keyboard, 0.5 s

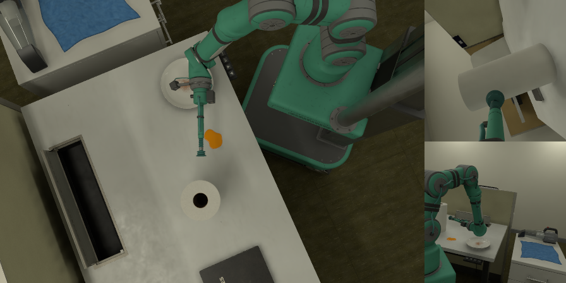R -41 1183 111, 1 0 -100, 20 98 0, 40. Camera 1329, -1 99 13, 100 1 0

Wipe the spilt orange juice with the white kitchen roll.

> d1 f1 s29 x40
